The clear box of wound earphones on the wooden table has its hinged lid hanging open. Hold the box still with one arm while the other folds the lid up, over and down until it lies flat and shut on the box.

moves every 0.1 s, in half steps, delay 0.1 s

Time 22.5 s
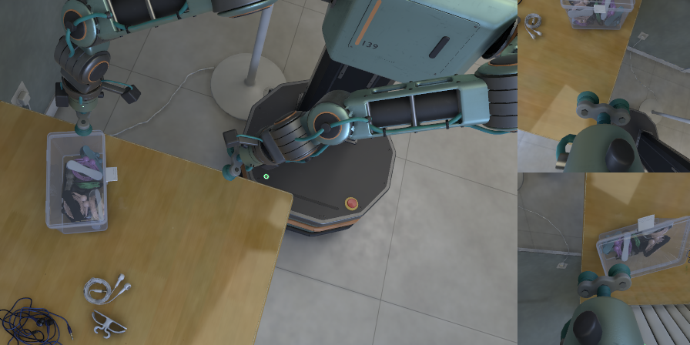C567 R445732362483598490514492401040e513631367 L518732341451587508517500599040e610645338

R522456516490500516500e548470507
R516470512492500510500e536482504
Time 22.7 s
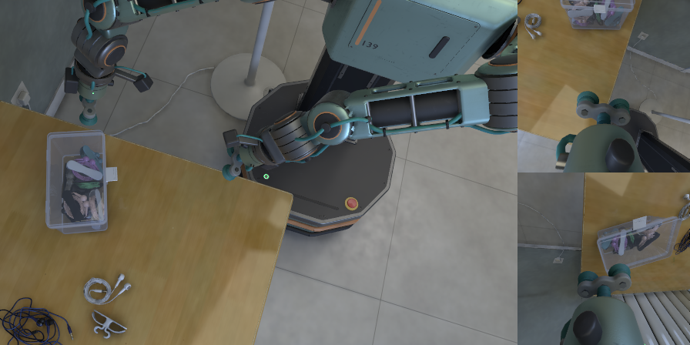C567 R448725364475595484515488402040e520626369 L518732341451587508517500599040e610645338

R512482508494500506500e524488504
R506490504498500504500e512494504
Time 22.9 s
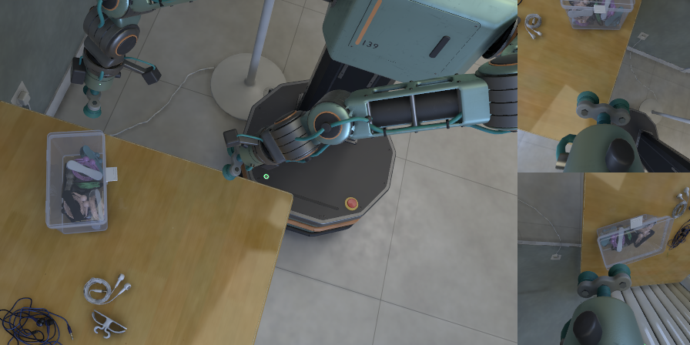C567 R450722365470594481515485402040e524624369 L518732341451587508517500599040e610645338

hold
hold
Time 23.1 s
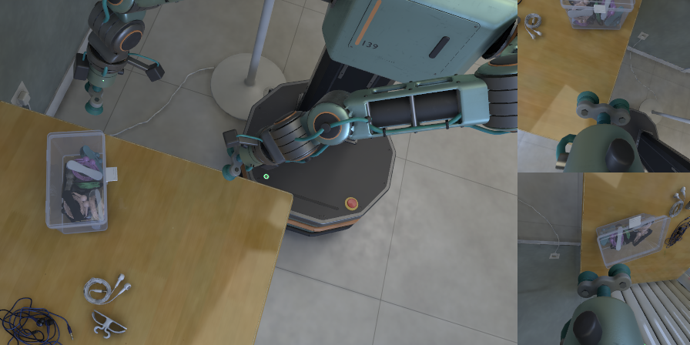C567 R451721366469593480515484402040e526623369 L518732341451587508517500599040e610645338

hold
hold
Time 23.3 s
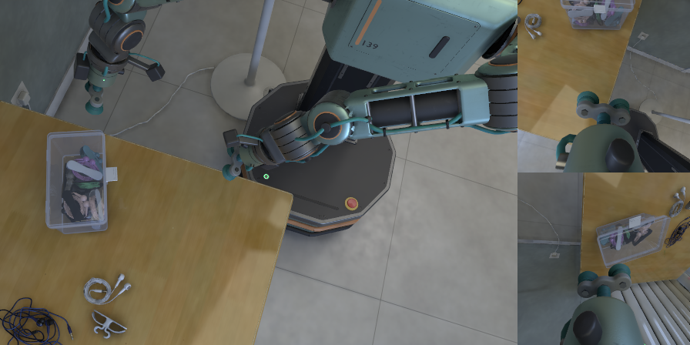C567 R451720366469593480516484402040e526623369 L518732341451587508517500599040e610645338

hold
R500500500
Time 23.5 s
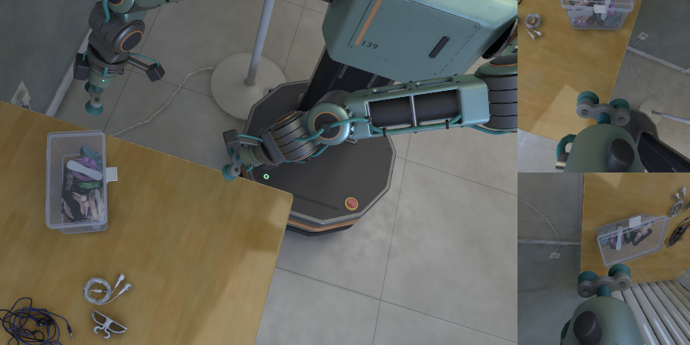C567 R451721366469593480516485402040e526623369 L518732341451587508517500599040e610645338

hold
hold
